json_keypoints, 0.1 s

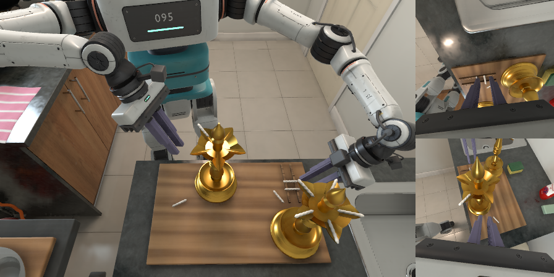R 447 -29 204, 25 36 -90, 81 -59 0, 15. L 562 324 62, -9 -43 -90, 98 -21 0, 27. Base. Camera 781 -15 675, -58 12 -81, 21 98 -1
{"right": {"points": [416.9, -72.1, 311.9, 433.2, -18.7, 204.2, 461.7, -39.3, 204.0]}, "left": {"points": [573.1, 375.5, 169.6, 585.4, 319.3, 61.7, 539.3, 329.0, 61.6]}, "base": [0.0, 0.0, 0.000]}

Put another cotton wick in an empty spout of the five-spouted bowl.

{"right": {"points": [452.0, -99.3, 266.5, 458.6, -36.9, 162.7, 491.2, -50.3, 162.7]}, "left": {"points": [573.3, 375.6, 169.6, 585.6, 319.4, 61.7, 539.5, 329.1, 61.7]}, "base": [-0.1, 0.0, 0.000]}
